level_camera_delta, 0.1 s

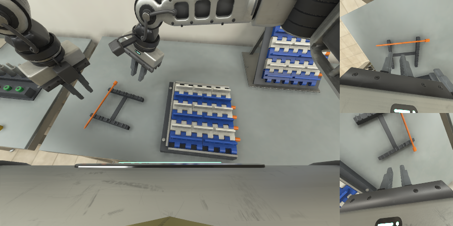R -111 338 321, -36 93 -1, -79 -30 53, 21. L -251 306 227, 0 100 0, 62 0 78, 21. Base. Head 0 63. Camera 428, 0 89 46, 100 0 0

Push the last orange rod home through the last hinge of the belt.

R453513515504485504500 L500500500500500500500 B500500500 E500499
